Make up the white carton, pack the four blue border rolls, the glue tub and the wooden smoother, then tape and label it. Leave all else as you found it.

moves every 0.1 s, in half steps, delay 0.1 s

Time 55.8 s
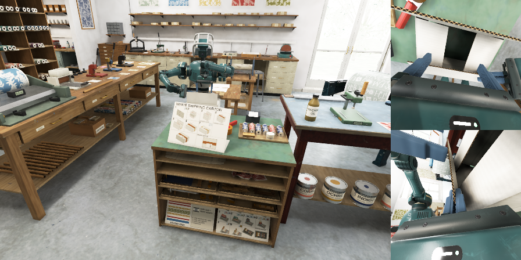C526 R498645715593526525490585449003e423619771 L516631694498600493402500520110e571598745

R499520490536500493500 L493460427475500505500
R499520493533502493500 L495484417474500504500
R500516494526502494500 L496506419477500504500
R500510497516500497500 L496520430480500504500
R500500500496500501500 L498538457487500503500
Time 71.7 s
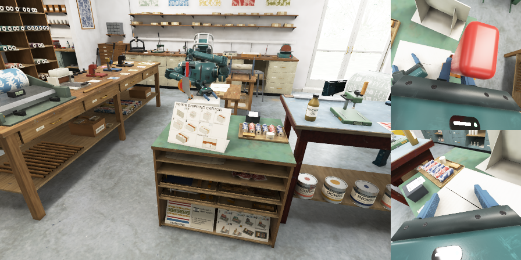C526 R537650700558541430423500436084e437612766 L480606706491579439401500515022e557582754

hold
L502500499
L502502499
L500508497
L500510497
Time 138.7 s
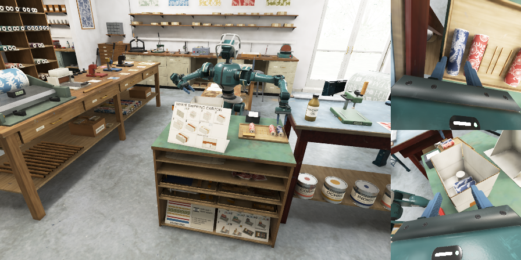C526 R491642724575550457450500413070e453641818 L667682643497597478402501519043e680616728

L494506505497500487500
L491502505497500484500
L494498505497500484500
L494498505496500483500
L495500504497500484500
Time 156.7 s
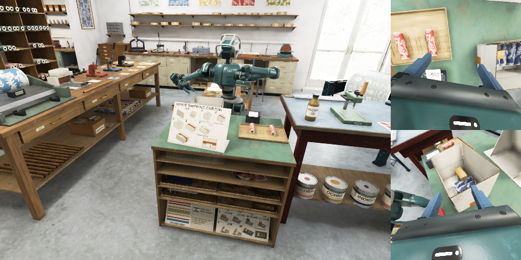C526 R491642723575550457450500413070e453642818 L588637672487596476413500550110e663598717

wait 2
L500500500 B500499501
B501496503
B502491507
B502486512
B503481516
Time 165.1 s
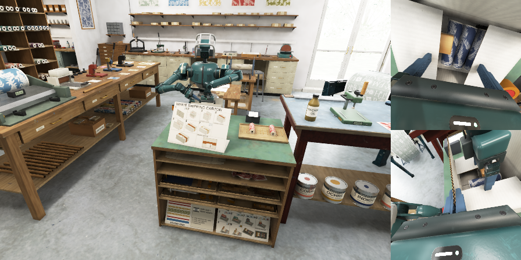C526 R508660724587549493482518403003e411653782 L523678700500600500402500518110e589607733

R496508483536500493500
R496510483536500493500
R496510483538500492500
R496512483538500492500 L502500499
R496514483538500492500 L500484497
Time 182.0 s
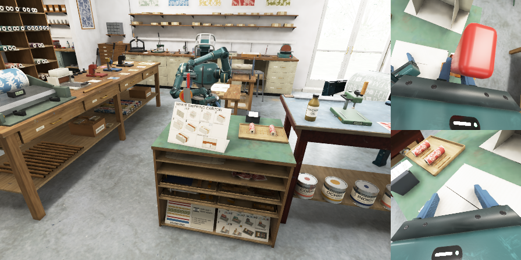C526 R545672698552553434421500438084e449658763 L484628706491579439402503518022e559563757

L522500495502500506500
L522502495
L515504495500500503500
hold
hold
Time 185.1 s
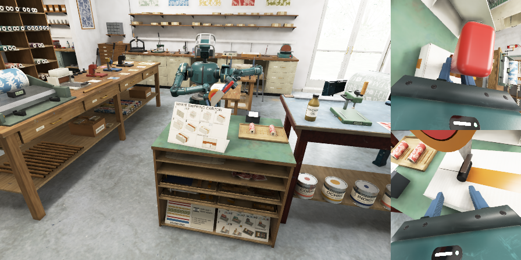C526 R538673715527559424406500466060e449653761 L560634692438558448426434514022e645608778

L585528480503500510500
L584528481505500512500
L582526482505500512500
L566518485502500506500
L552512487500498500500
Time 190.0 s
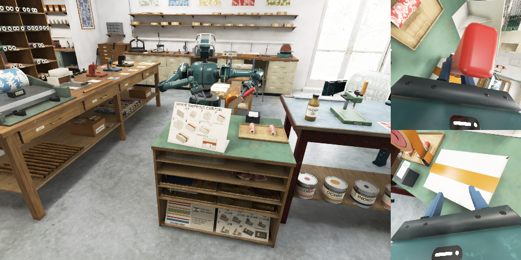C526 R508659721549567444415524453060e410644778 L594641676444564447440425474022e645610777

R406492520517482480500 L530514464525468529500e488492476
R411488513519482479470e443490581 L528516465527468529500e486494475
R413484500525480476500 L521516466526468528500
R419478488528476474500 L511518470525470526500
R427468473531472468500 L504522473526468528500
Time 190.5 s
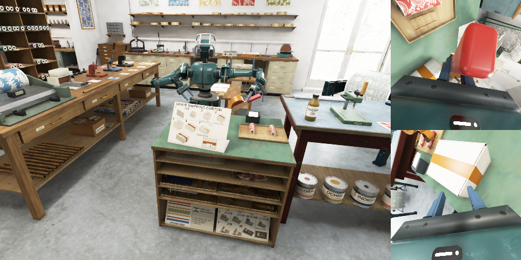C526 R483655724571563468431550447044e396641796 L601646666444563446473424440022e641609770

R436460462533470464500 L495526478526468530500
R445458457531470466500 L481528484525470529500
R452462457529472470500 L472528489524472525500
R464470467522480476500 L462530493525472526500
R485486486511490488500 L451536498525470529500
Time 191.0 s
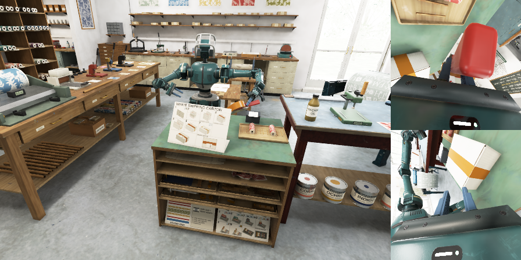C526 R466644713591542505465581453030e405641781 L597654660445562444512440421022e638609764

L443538501525468529500e491510484
L440538501526468530500
L442540500527468532500
L443538501527470529500e482502479
L443538501526470528500e479504476
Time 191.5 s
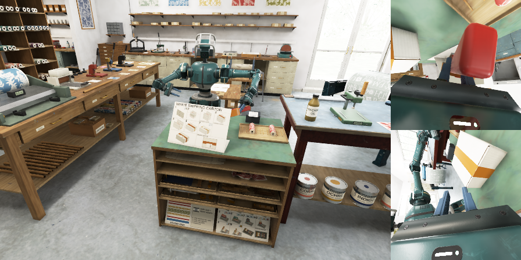C526 R466644712592539509469583454030e406640780 L581666660446562443551470419022e633609758

L445540500523470527500e475506471
L453550501521474524500
L463562500515480521500
L477576501509488513500
L490582501504496507500
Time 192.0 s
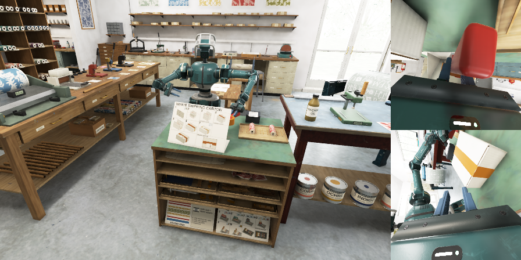C526 R466644712591540508468583454030e406640780 L568681659446562443573499431022e627615751

L498572501
L503554500497500500500
L500528500
hold
L503502503
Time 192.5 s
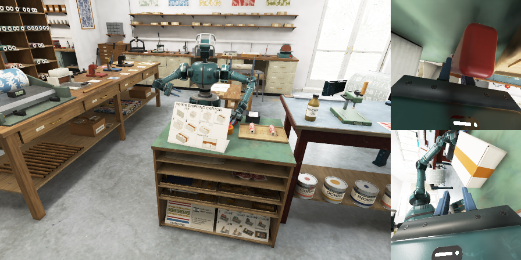C526 R466644712591540508468583454030e406640780 L568696659446561442573500432022e625625750

hold
L501502502
L500498500
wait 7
L500500500500500500534
hold
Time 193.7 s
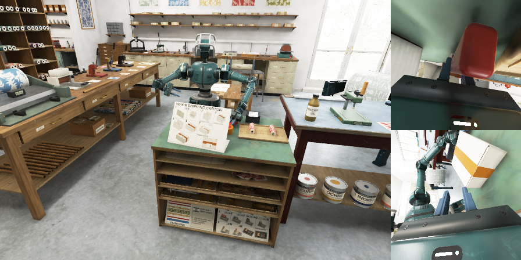C526 R466644712591540508468583454030e406640780 L568696659446561443573501432028e625625750

hold
hold
hold
hold
L500490500502500499500
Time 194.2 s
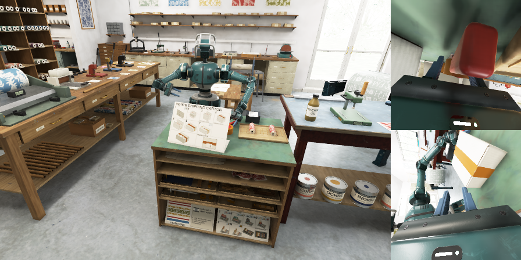C526 R466644712591540508468583454030e406640780 L568696659446561443573501432056e625625750

Re500500500 L500454503505500493500e497448497
L500418503509502489500e493414495
L504402505511504485500e489402499
L506404508508508482500e498424510
L509416513503522479500e510464515
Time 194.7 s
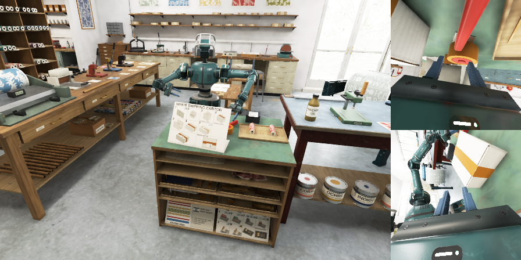C526 R466644712592539509469583454030e406640780 L568676660451570449570497429056e625606751

L514432520498534476500e520490520
L518442524491544474500e521500519
L518448527487554472500
L519454528485558470500
L520456530484560469500
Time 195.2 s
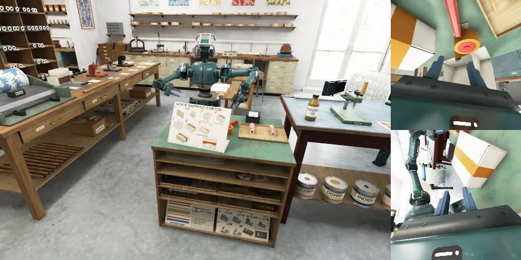C526 R466644712591539508468583454030e406640780 L573660667452580464530476408056e629604755

L523456530486562468500
L523458530486562468500
L522460531484562469500
L524464532483562467500
L523466530484562469500
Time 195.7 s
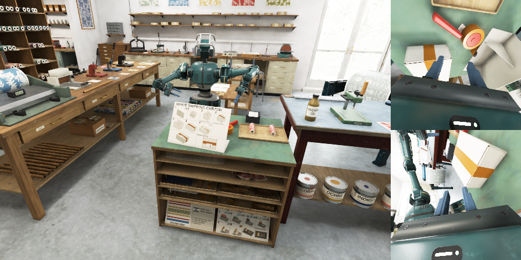C526 R466644712591539508468583454030e406640780 L579648676461589477465462414056e631600758

L523468527486562468500
L525470526486562468500e499480508
L525470526484560469500e503480513
L523474527484560469500e507486515
L526476528484560469500e509490513
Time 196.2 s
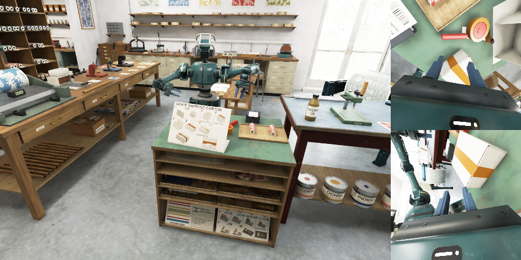C526 R466644712591539508468583454030e406640780 L586640684477596481415471456056e632595761

L525476526486562468500e511492519
L525476526486562468500e513492521
L524476525485560470500
L521478522487554472500
L513486512493532482500
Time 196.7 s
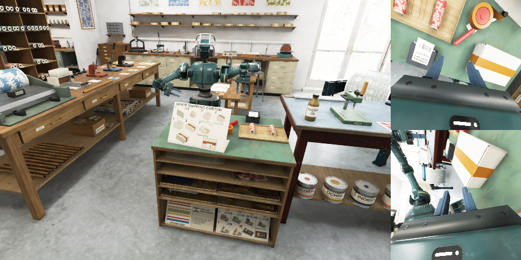C526 R466644712591540508468583454030e406640780 L593633691494597475401497513056e635594767

L505496503498510494500
L500500500
hold
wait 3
B500501501
B501504502
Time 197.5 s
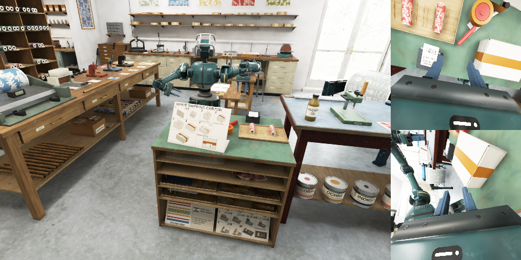C526 R466644712591540509468583454030e406640780 L593633691496597475402500517056e636594767

B501507504
B501511506
B502515508
B503518510
B503521512
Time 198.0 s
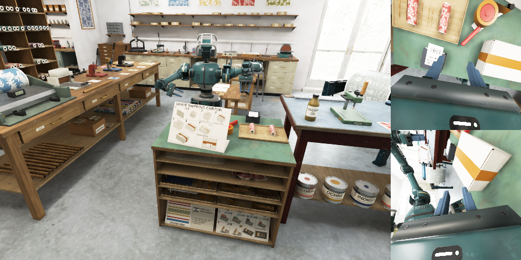C526 R474644709591539510469583453030e414640775 L602633691496597474401500515056e644594768

B503524514
B504527516
B504529517
B504532518
B505533519
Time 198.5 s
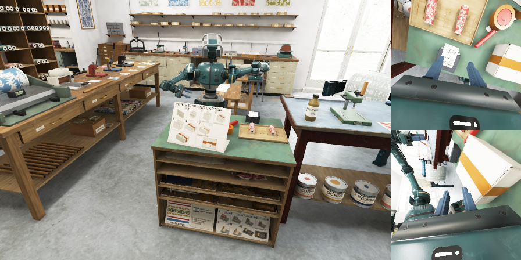C526 R495644702590539516472583452030e433640764 L624633692498597474400500509056e663594771

B505535520
B505536521
B505537521
B505538522
B505538522
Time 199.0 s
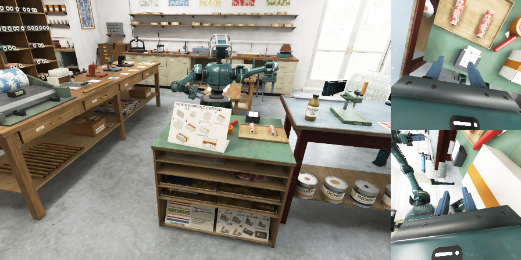C526 R525644695589540523476583449030e458640751 L654633694500597474400500501056e687594777

B505538522
B505538521
B505537521
B505535520
B504533519
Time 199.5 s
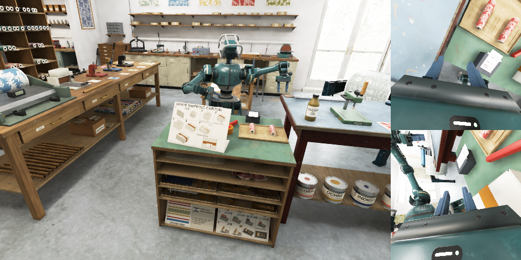C526 R557644690587540530480583448030e485640740 L686633700502597474400500493056e710594785

B504532519
B504531518
B504528516
B504525514
B503522512
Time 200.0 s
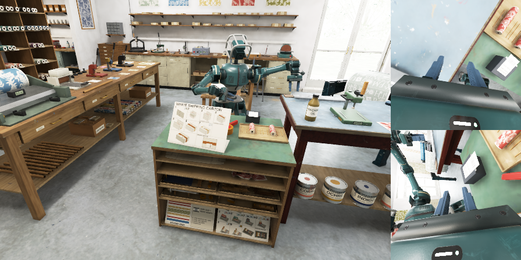C526 R582644687584540536484583447030e506640733 L710633706503597474401500486056e729594793

B503519511
B502516509
B502512507
B501508505
B501505503
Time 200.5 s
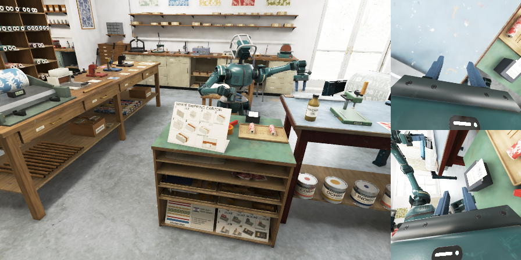C526 R596644687583540539486583446030e517640730 L723633710504597475401500483056e737594797

hold
hold
hold
hold
hold
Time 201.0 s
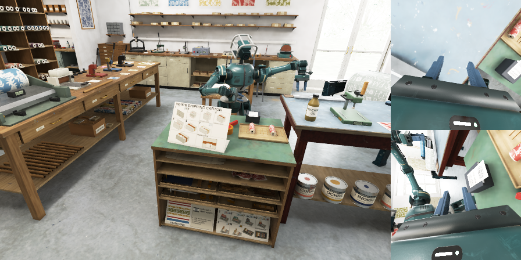C526 R597644687583539539486583446030e518640730 L724633711505597475402500483056e738594797

R529528491
R558558482500502500500
R568570478
R561562479
R538536489
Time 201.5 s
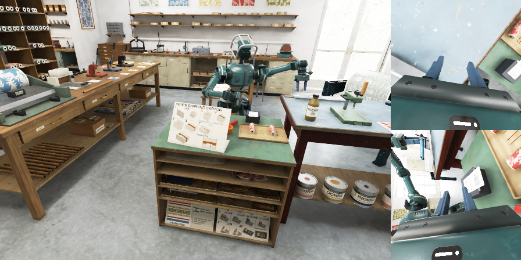C526 R609655683583539539486583446030e529645727 L724633711505597475402500483056e738594797

R513512497
R502502499500502500500
hold
hold
hold
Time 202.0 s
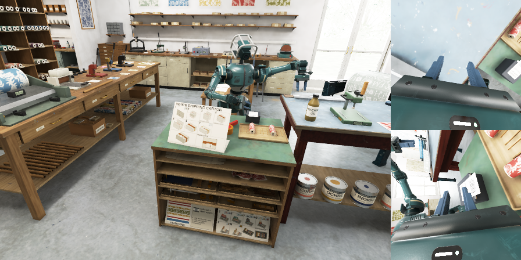C526 R612659682584539538486583446030e530646727 L724633711505597475402500483056e738594797

R506536500500502500500
R514574501
R517588501500502500500
R520580502498504501500
R524558506
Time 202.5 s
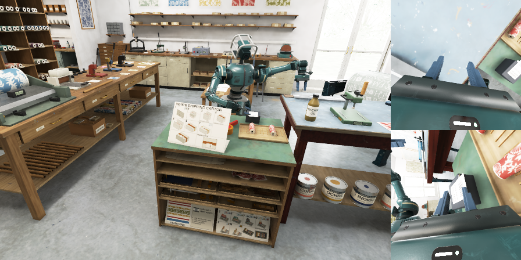C526 R616676682584540537484583446030e533652728 L724633711505597475402500483056e738594797

R528536508
R530520511
R530514514
R519506510
R507502502
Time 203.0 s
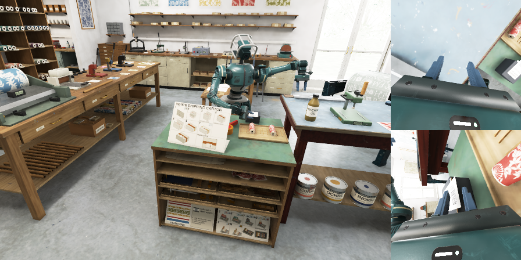C526 R623682685584540536484583446030e537656729 L724633711505597475402500483056e738594797

hold
R500500500499500498470
hold
hold
hold
hold
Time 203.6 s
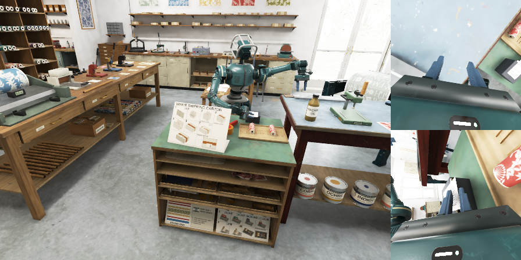C526 R623682685585539536484583446009e537656729 L724633711505597475402500483056e738594797

R498504501501500502500
R499514498
R495508488
R492496475
R487480461
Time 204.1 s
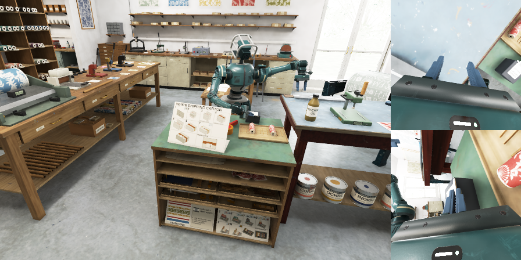C526 R623679685585537538486584448001e538654728 L724633711505597474402500483056e738594797

R486468459
R489448465
R491436468
R492432470
R493428477
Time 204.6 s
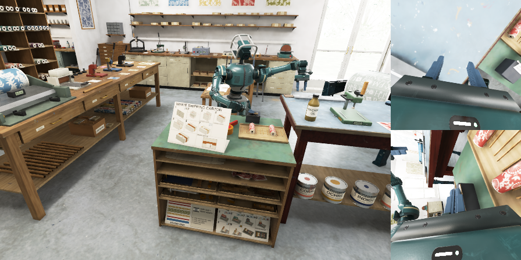C526 R620666674585539536484583446000e543644723 L724633711505597475402500483056e738594797

R495418485
R499414493
R500444500
R500480500
hold
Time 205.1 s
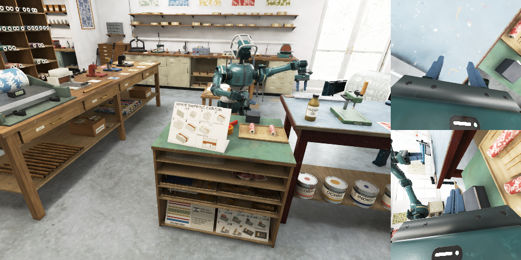C526 R619648672584540536484583446000e543636721 L724633711505597475402500483056e738594797

hold
hold
B500499498
B500495491
B500490480
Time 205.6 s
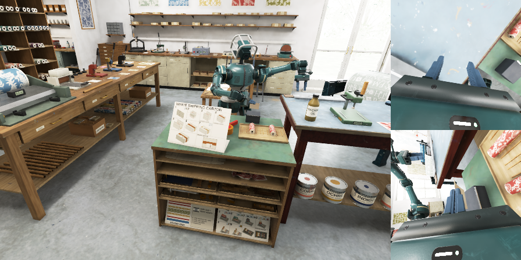C526 R618648672585540536484583446000e541636721 L724633710504597475401500483056e737594795

B500484470
B500479461
B499475453
B499472445
B499469439
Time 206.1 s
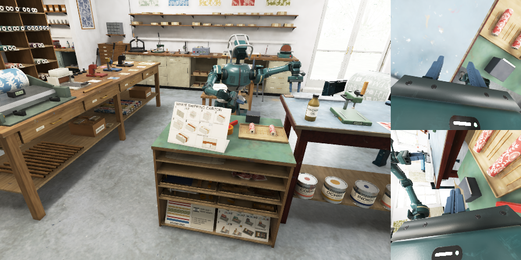C526 R587648670589540523476583449000e515636732 L696633694501597474400500497056e720594774

B499466435
B498465433
B498464431
B498464430
B499466433
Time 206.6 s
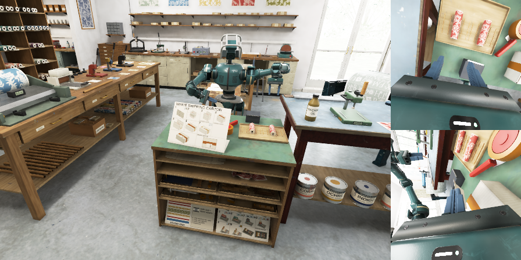C526 R530648680592539500464583457000e476636758 L643633674494597475403500523056e685594745

B499468437
B499470442
B499472447
B499477455
B500482464
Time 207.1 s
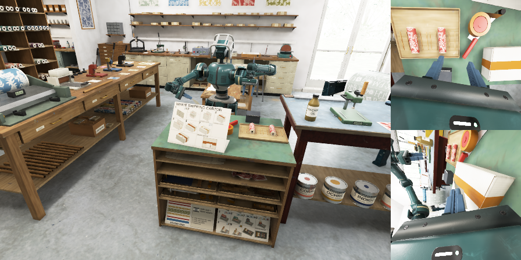C526 R484648700590539479456583466000e450636786 L592633669489597477410500544056e652594729

B500486473
B500491483
hold
hold
hold
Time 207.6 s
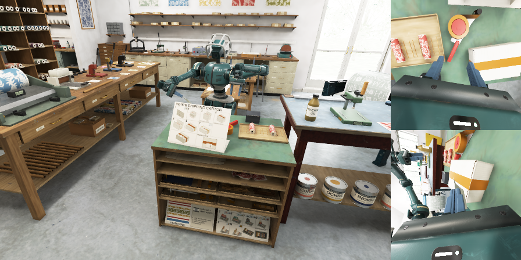C526 R471648708588539472453583469000e445636795 L576632670487597478414500551056e643594726

hold
hold
hold
hold
R527504501501512502500
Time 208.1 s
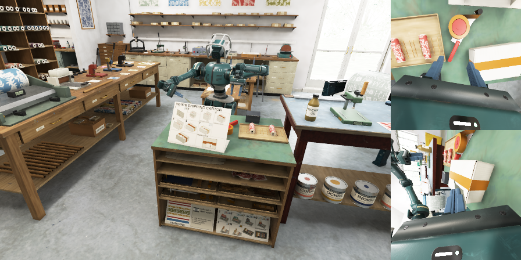C526 R471648708588539473453583469000e445636794 L577633669487597478414500551056e643594726

R552506503500522503500
R562506508498526501500
R575508507498532501500
R589510508501540502500
R594510509500542503500
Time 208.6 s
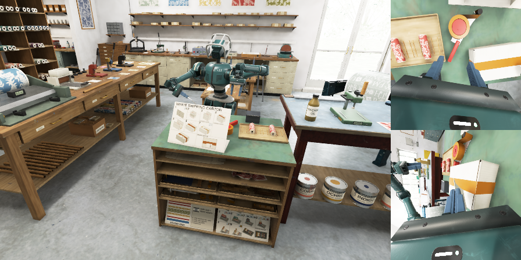C526 R487650709578541453445582482000e437645810 L576633669487597478414500551056e643594726

R593508510500542503500
R583508511498536501500
R574506510498532501500
R569506510500530500500e516510476
R562514508500528500500
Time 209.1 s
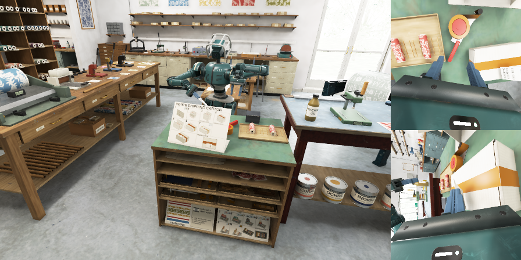C526 R511652712556542429441580501000e436643811 L576633669487597478414500551056e643594726

R552528506500526500500
R529538504498518501500
R504546502
R488548502500502500500
R486542502
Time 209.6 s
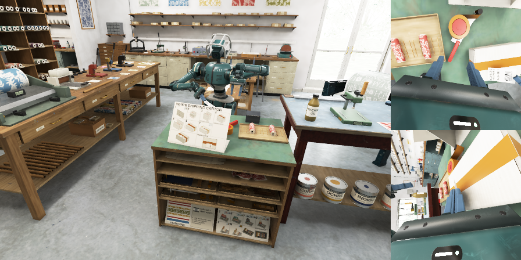C526 R519662714544542421441580510000e442655810 L576633669487597478414500551056e643594726

R487538503e497510518
R488536502500500500510e496506517
R491526502500500500509
hold
R499500498
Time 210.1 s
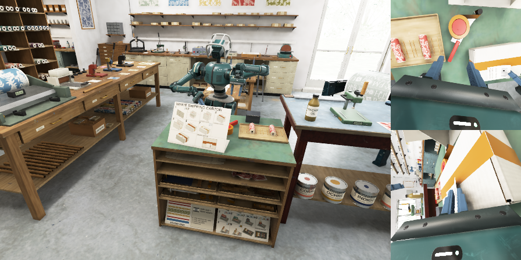C526 R516670714544542421442581510008e442657814 L576633669487597478414500551056e643594726

R499498498
R483494501
R464490507
R461488507507502499500
R468490506514504498500
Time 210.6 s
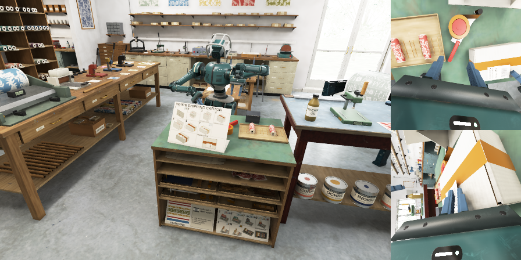C526 R511669715544543421442580511008e438653816 L576633669487597478414500551056e643594726

R480490501521508497500
R490492501527510495500e495466475
R496492501533510496500
R498492501534510497500
R498490501536512496500
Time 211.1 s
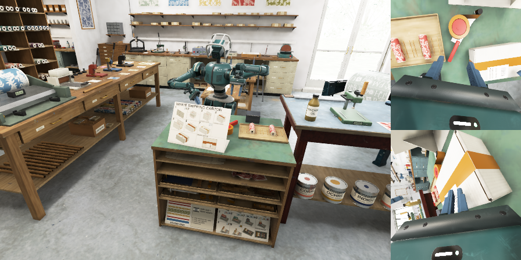C526 R507666716539560430446577535008e437645810 L576633669487597478414500551056e643594726

R498490501536512496500
R498490501533510496500
R498490501533510496500
R498492501523508496500
R500496500510504499500
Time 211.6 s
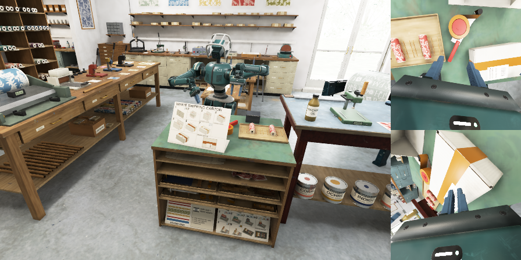C526 R507664716536578448454563563008e440638801 L576633669487597478414500551056e643594726

hold
hold
R539506493500500500492
R578510486
R591512483
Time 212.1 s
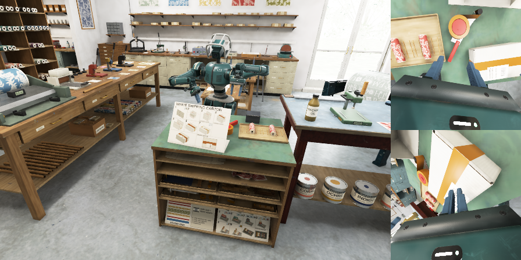C526 R513664715535579450455561565000e445638795 L576633669487597478414500551056e643594726

R589512484
R589514484
R582514485e550500457
R555520490
R526526496
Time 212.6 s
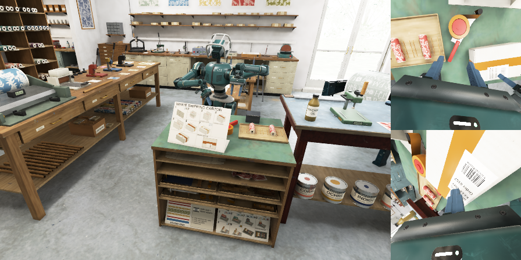C526 R536668711535579450454561565000e458639783 L577633669487597478414500551056e643594726

R507532499
R500528500
R493500501
R484478503
R458480507
